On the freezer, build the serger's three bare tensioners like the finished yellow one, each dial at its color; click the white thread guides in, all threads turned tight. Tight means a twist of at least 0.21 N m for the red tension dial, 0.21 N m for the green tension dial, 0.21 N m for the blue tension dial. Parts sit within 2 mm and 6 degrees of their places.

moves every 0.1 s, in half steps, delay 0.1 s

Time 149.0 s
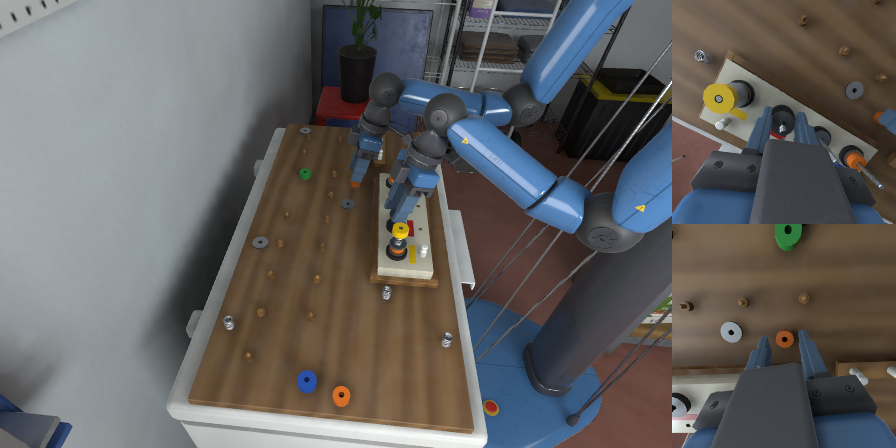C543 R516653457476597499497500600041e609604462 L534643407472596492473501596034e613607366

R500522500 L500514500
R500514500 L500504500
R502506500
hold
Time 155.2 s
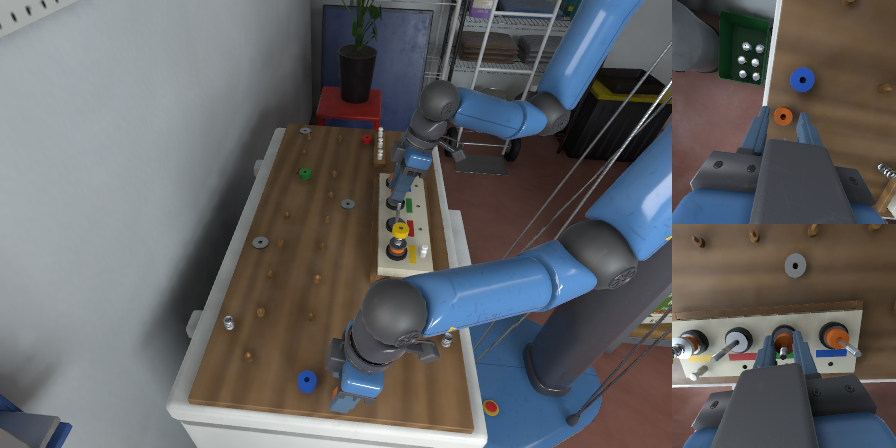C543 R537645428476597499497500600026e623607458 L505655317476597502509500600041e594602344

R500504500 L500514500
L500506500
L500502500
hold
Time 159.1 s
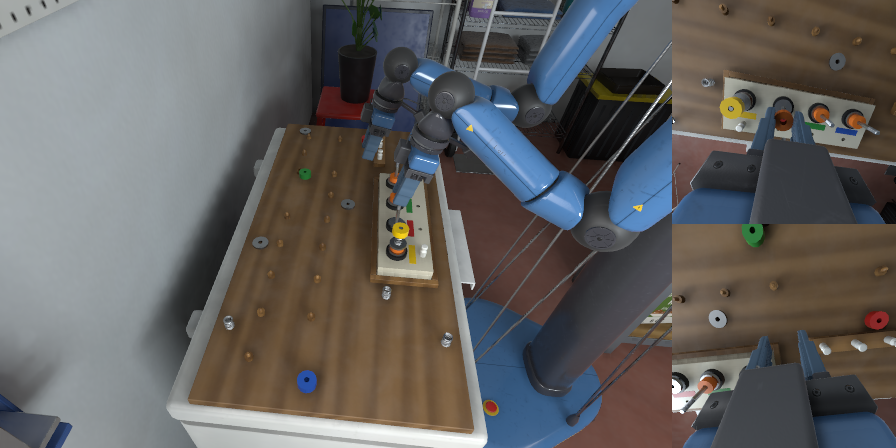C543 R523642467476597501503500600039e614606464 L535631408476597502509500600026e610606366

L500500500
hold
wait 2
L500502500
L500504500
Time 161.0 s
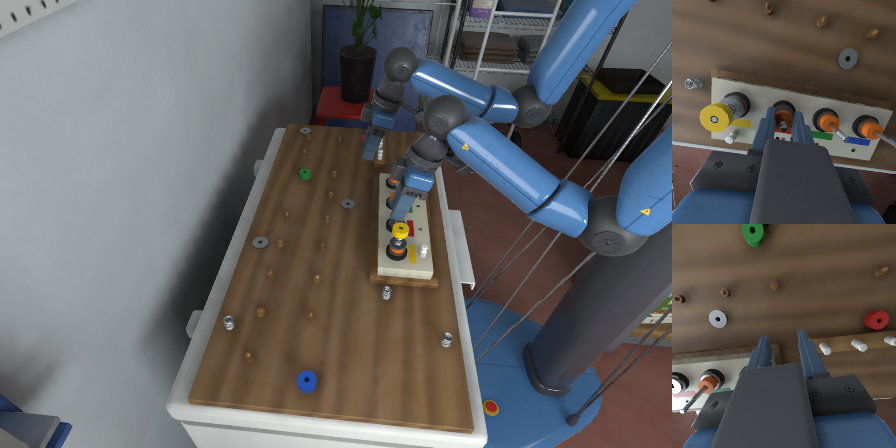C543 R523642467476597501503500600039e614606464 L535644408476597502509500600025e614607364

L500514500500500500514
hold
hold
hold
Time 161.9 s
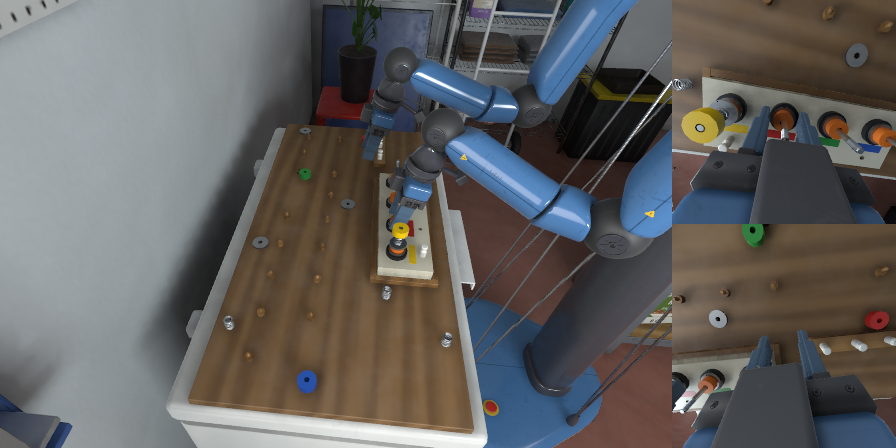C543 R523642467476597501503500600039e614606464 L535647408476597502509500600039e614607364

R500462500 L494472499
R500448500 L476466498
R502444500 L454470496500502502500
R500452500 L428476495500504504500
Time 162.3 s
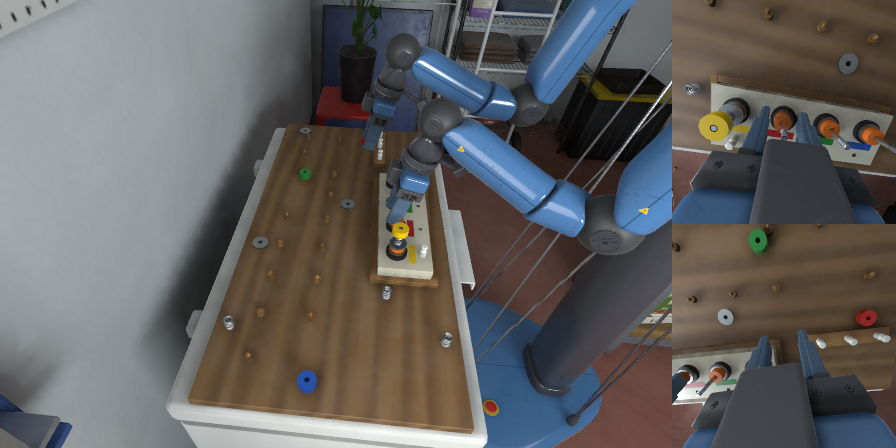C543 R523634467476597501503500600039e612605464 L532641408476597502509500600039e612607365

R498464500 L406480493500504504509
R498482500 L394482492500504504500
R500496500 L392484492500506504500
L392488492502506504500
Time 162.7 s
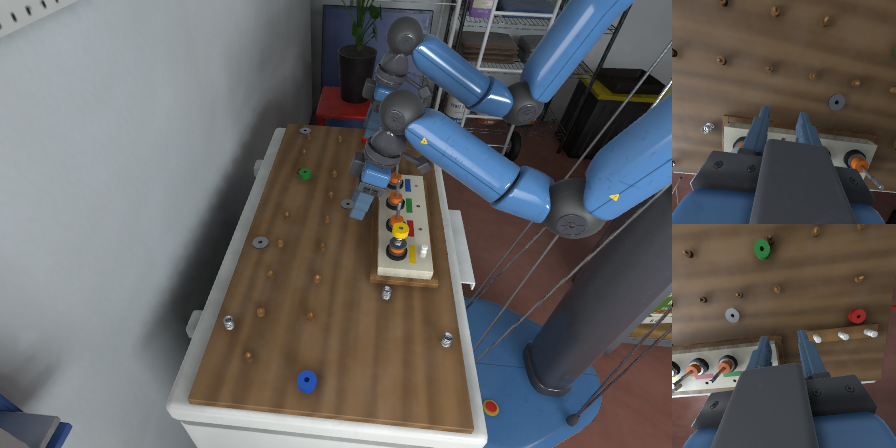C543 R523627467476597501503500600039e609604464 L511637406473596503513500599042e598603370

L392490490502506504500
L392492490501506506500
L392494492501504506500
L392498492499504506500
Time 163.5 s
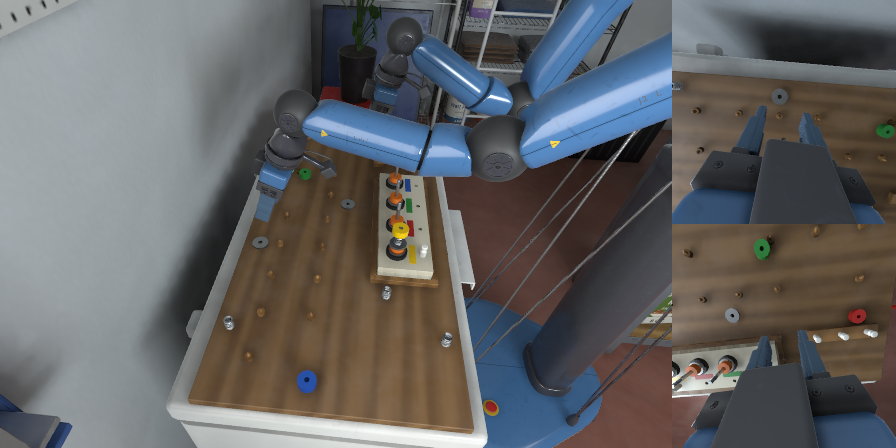C543 R523628467476597501503500600039e609604464 L463635402468595506521500598048e558575376

L476500498
hold
L500500502
L500498502
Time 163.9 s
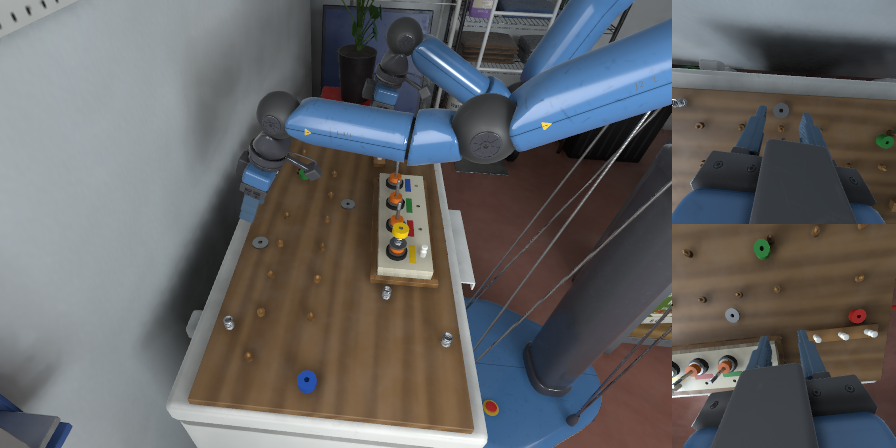C543 R523628467476597501503500600039e609604464 L460635402468594507521500598048e555572376

hold
L500502500
R500508500e500510500 L500510500e502512500
R500524500e500526500 L502524500e502528500
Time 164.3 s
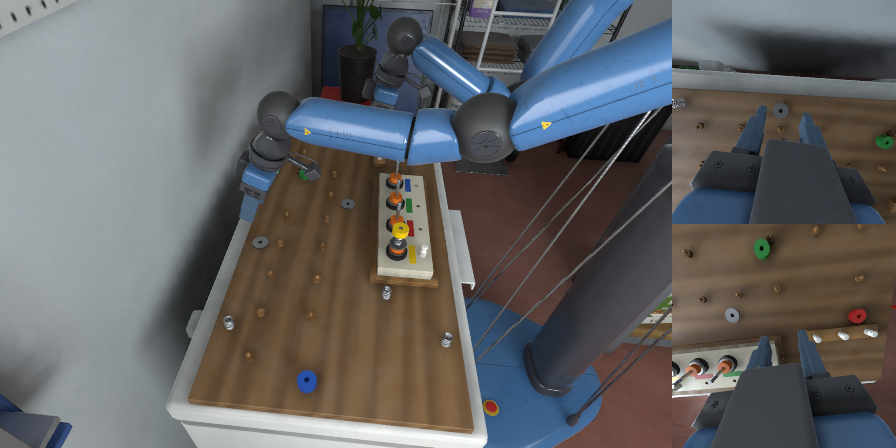C543 R523628467476597501503500600039e609605464 L460636402467594507521500598048e555572376

R502540500e502538500 L502540500e500538500
R500548500e504542500 L500548500e500540500
R500550500e504542500 L500548500e498540500
R500544500e502542500 L500542500e500540500
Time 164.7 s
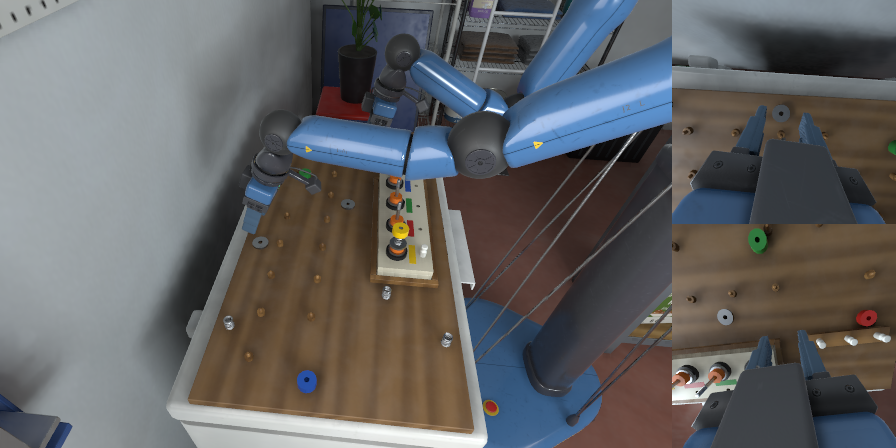C543 R523637467476597501503500600039e610612464 L460645402468594507521500598048e555579376

R500528500e496540500 L500528500e502542500
R502510500e496524500 L500512500e502528500
hold
hold
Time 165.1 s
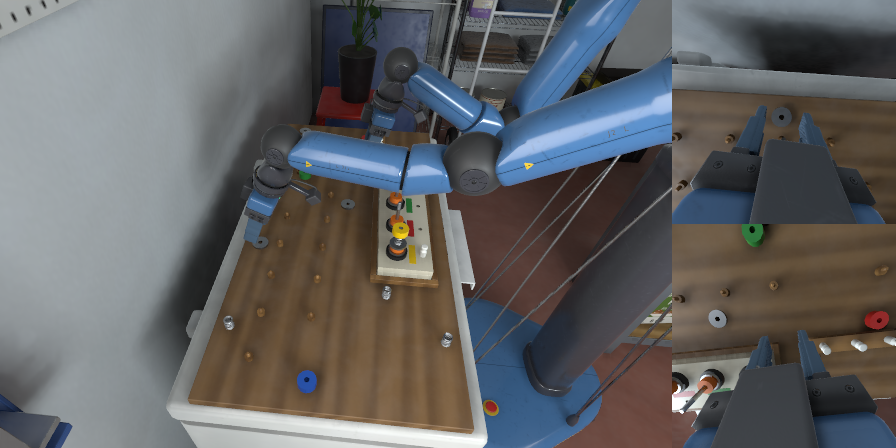C543 R523642467476597501503500600039e609619464 L460650402467594507521500598048e555587376

hold
hold
L500508500
L500516500
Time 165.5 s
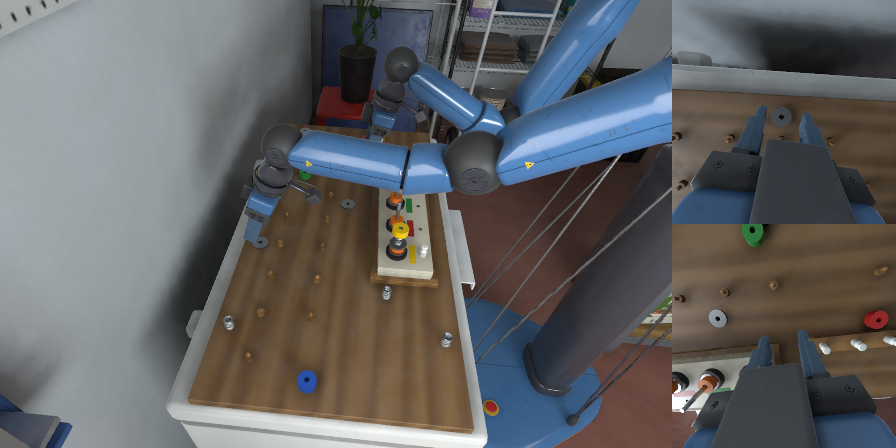C543 R523642467476597501503500600039e609619464 L460650402467594507521500598048e555586376

L500524498
L500528498
L500528500
L500522500
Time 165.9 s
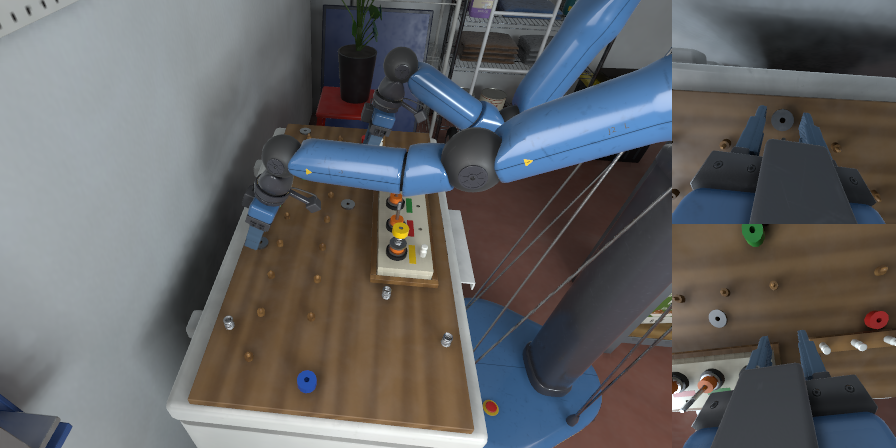C543 R523642467476597501503500600039e609619464 L460656402468594507521500598048e554584377

L502514500
L500506500
L500502500
hold
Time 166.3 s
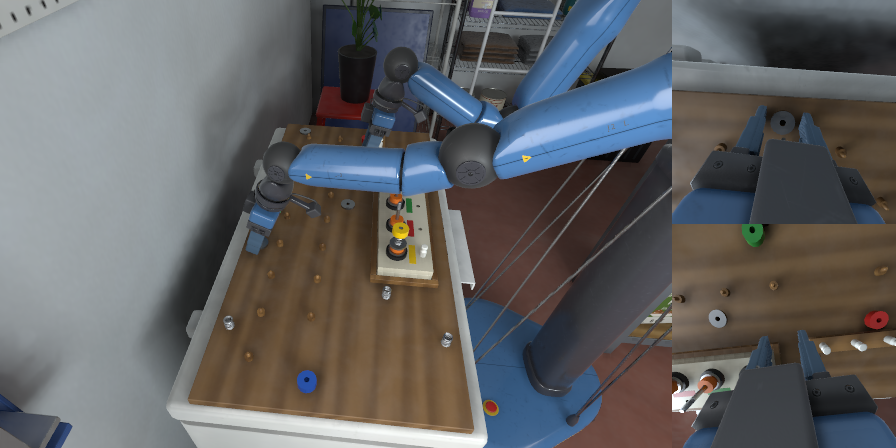C543 R523642467476597501503500600039e609619464 L460658402468594507521500598048e553583377

hold
L500500500500500500480
hold
hold
hold
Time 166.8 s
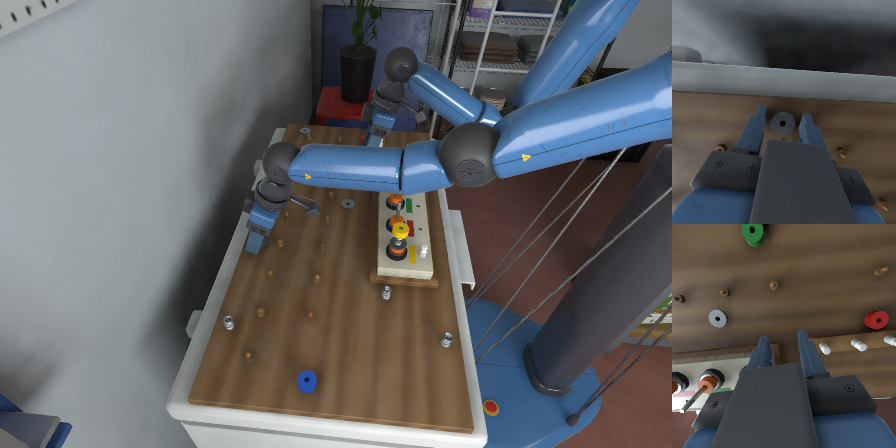C543 R523642467476597501503500600039e609619464 L459659402468594507521500598048e553583377

hold
hold
hold
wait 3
R500496500 L502494500
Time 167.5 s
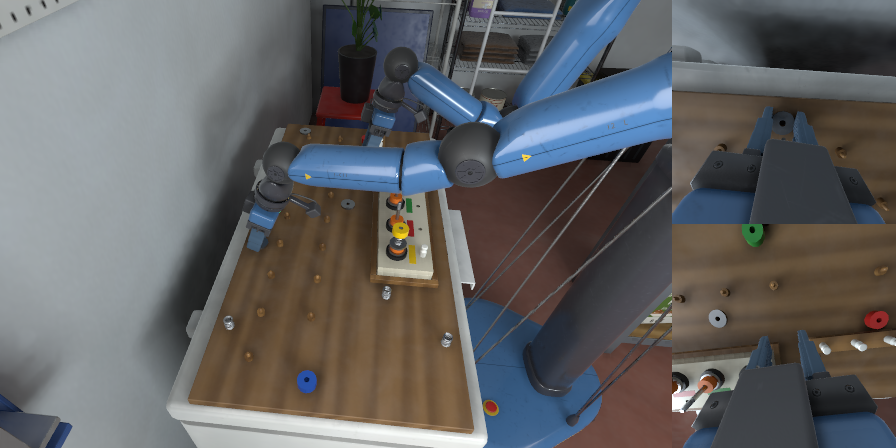C543 R523642467476597501503500600039e609619464 L459659402468594507521500598032e553583377

R500482500e500484500 L502482500e502486500
R500464500e500466500 L500466500e500466500
R500454498e498458500 L500452500e502460500
R502450498e498458500 L502448500e504466498
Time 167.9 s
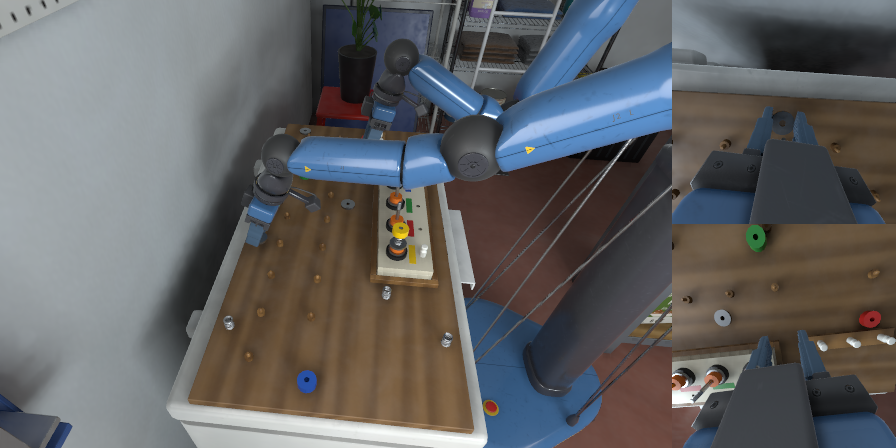C543 R523637467476597501503500600039e609616464 L459653402468594507521500598032e553580377

R502454500e498460500 L502454500e502464498
R500462500e502460500 L500462500e500460500
R500478500e506464501 L500478500e496456502
hold
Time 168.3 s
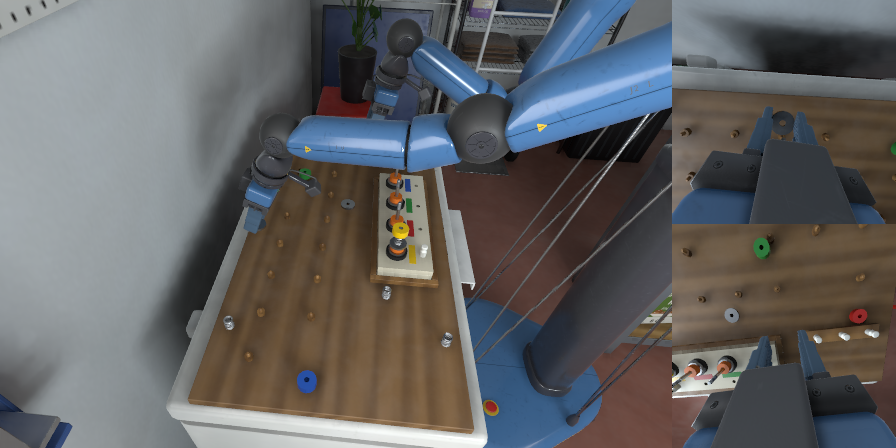C543 R523627467476597501503500600039e609605464 L460644402467594507521500598032e553569377

hold
hold
hold
R500498500
L504496500
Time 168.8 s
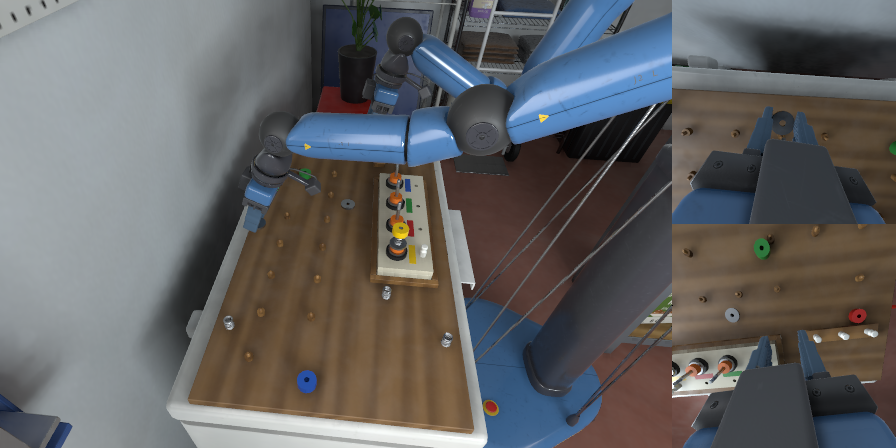C543 R523628467477597501503500600039e609604464 L460644402468594507521500598032e553569377

L510494501
L524492502
L546490502
L566486504
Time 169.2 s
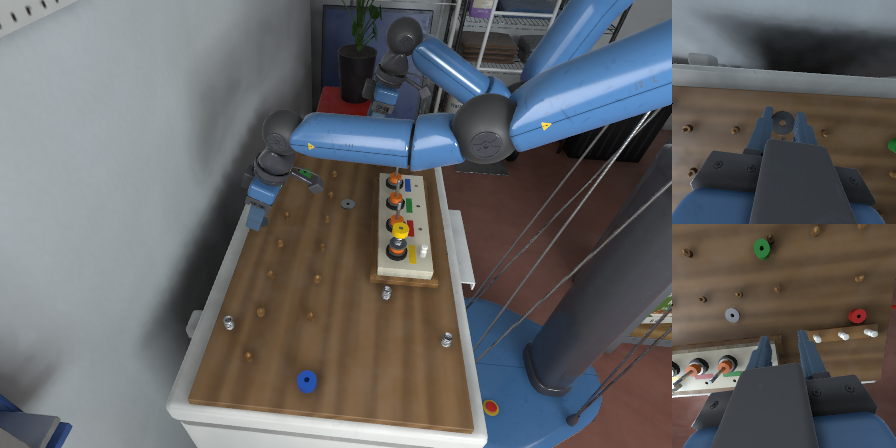C543 R523628467477597501503500600039e609604464 L463642402468594507521500598032e560578376

L586482506
L598478507
L602478509
L602478509
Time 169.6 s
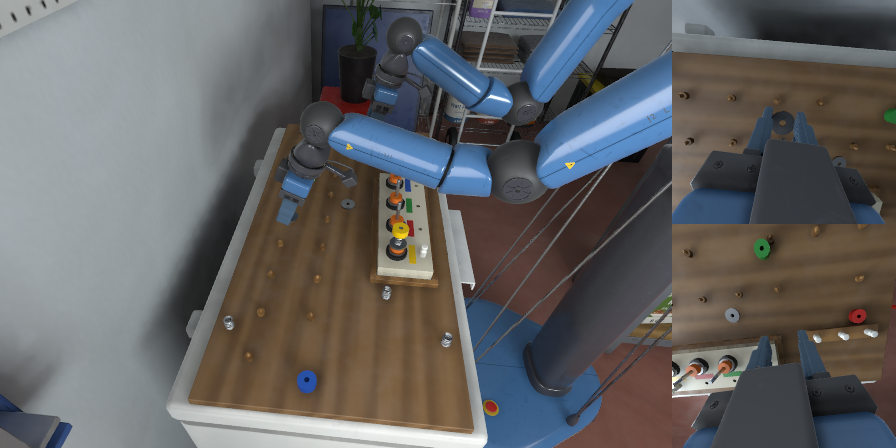C543 R523627467477597501503500600039e609604464 L479639404467594507521500598032e574590374

L602478509
L600480507
L600480507
L602482509
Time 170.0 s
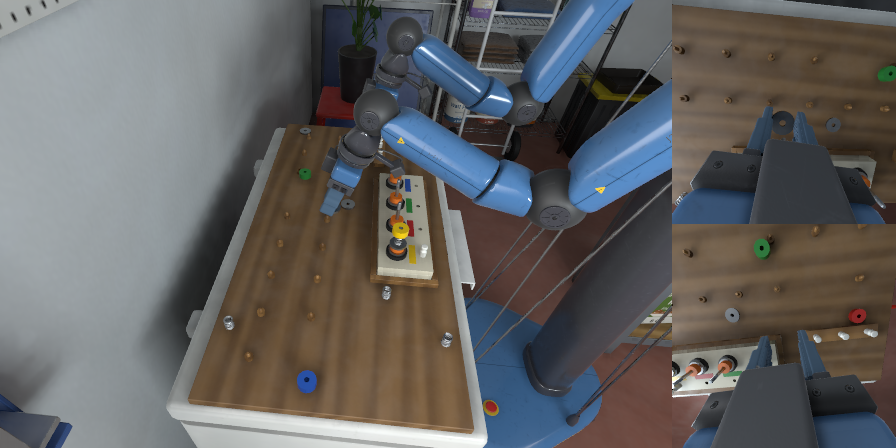C543 R523628467477597501503500600039e609604464 L504634406467594507521500598032e596602370

L602486509500500500500
L598490507
L586494506
L570498506
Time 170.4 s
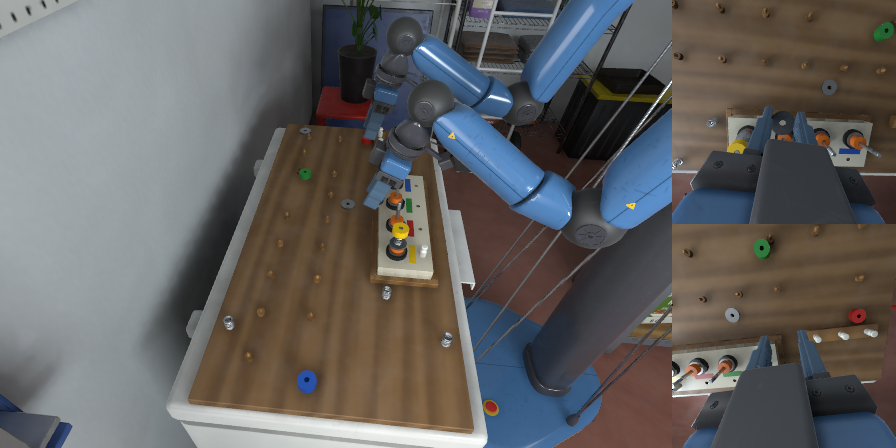C543 R523627467477597501503500600039e609604464 L524631407467594507521500598032e607606367

L544500504
L520502502
L506502501
hold
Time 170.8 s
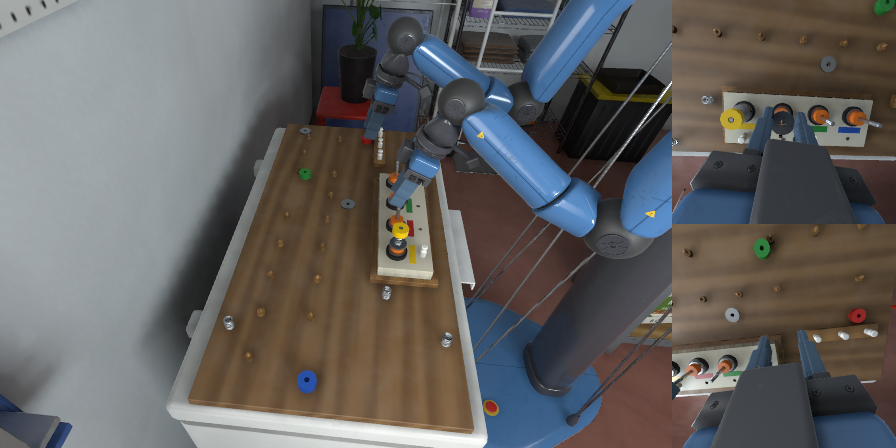C543 R523627467476597501503500600039e609604464 L534631408467594507521500598032e614607364

hold
hold
L500500502
L500502502
L500506502
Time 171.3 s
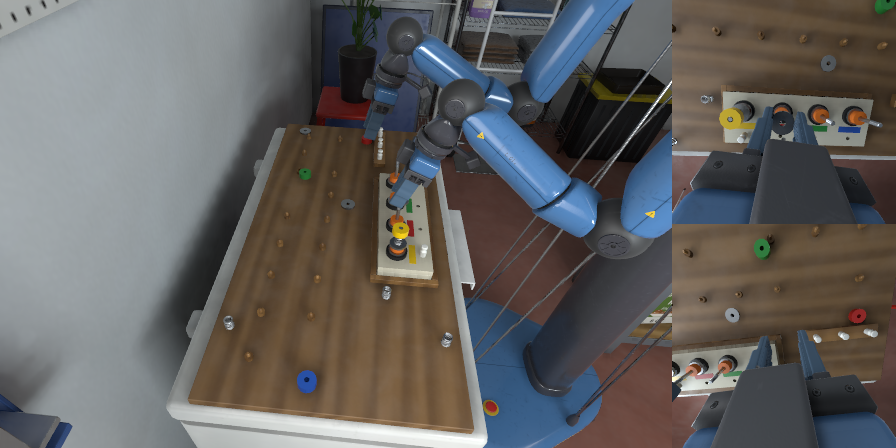C543 R523627467476597501503500600039e609604464 L534631408467594507521500598032e614607364

L500510500
L500510500
L500510500
L500508500
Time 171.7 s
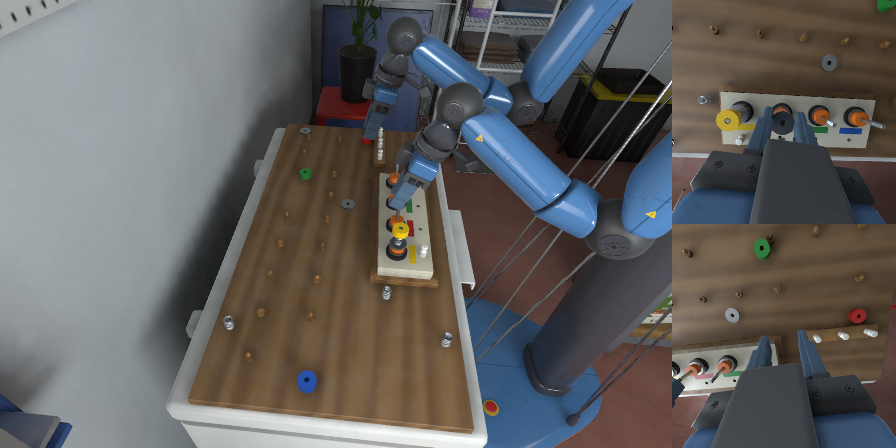C543 R523627467476597501503500600039e609604464 L534633409467594507521500598032e615607363

L500504500
L500502500
hold
hold
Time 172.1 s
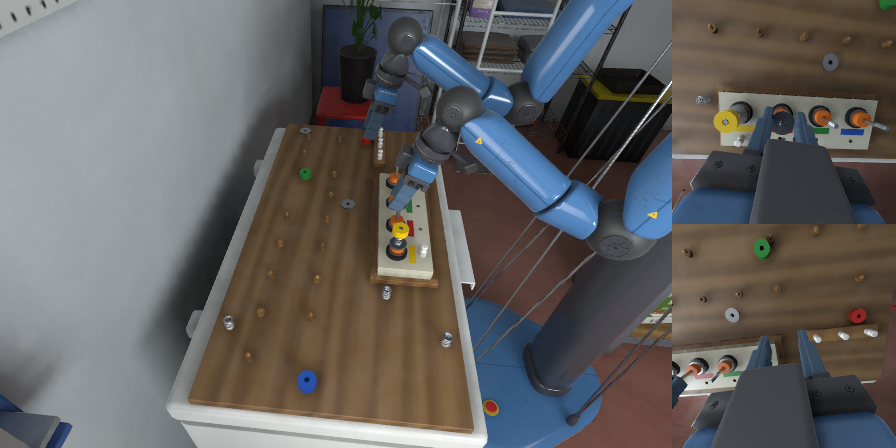C543 R523627467476597501503500600039e609604464 L534634409467594507521500598032e615608363

L500516500
L500536500
L500542500
L500538500
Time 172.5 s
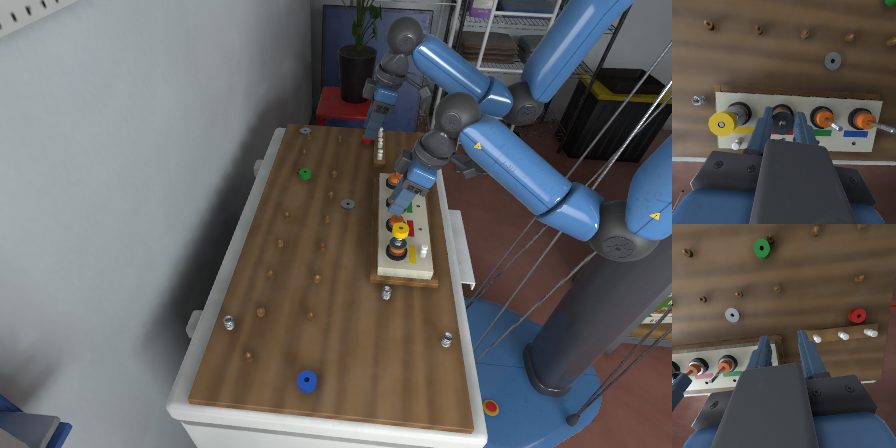C543 R523627467476597501503500600039e609604464 L534638409467594507521500598032e616608362

L500524500
L500512500500500500514
hold
hold
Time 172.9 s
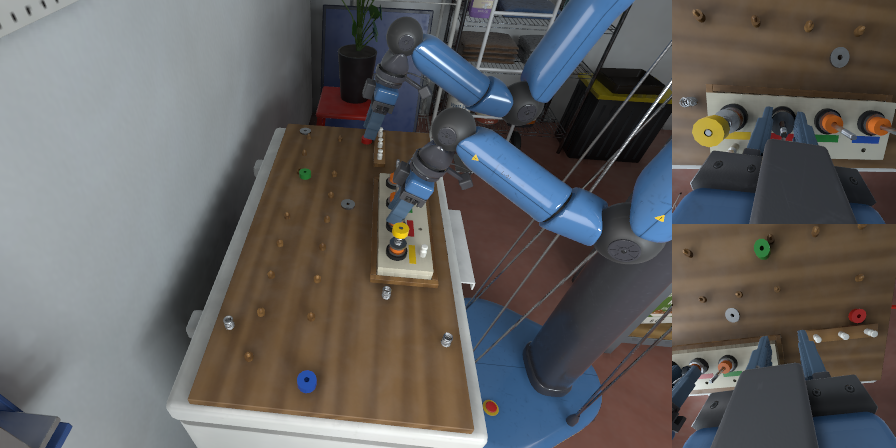C543 R523627467476597501503500600039e609604464 L534644409467594507521500598032e618608361

hold
hold
hold
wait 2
R498504498500498500500 L500480500
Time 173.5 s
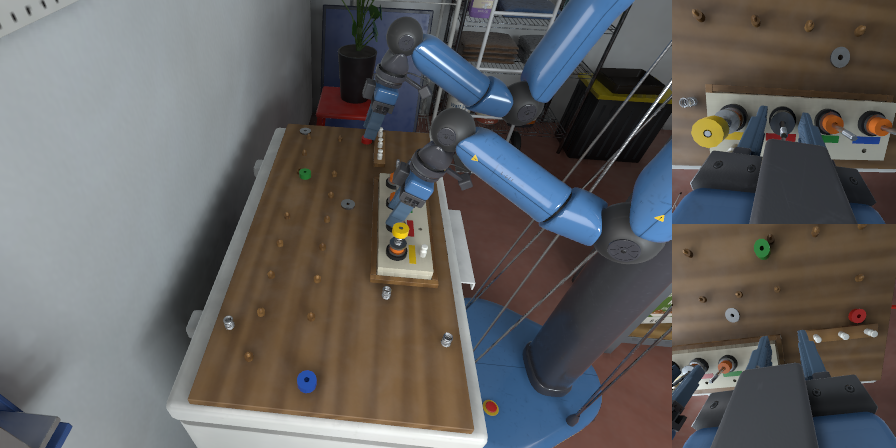C543 R523627467476597501503500600039e609604464 L534644409467594507521500598046e618608361

R497510492500494500500 L498460498
R492516479500486500500 L485448489
R487522467500476500500 L468446477502498502500
R480528456500470500500 L444456459502494504500
